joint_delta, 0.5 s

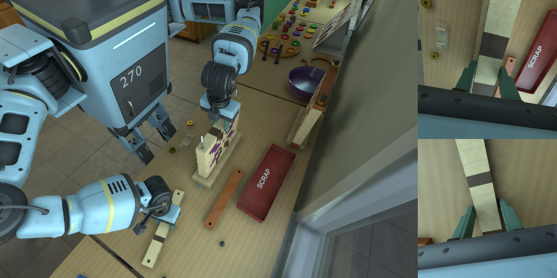R joints 96 53 -125 110 63 -64 -34, 378 -337 16, 4 -20 -98, -98 -21 0, 44. L joints 108 10 -99 96 95 -87 -5, 405 3 225, 0 10 -100, 100 0 0, 39. Torso joints 500. Base. Camera 600 -377 733, -31 49 -81, 86 51 -2

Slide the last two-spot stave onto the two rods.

R516510503516509486496481 L516500500502516499499507 B500500500
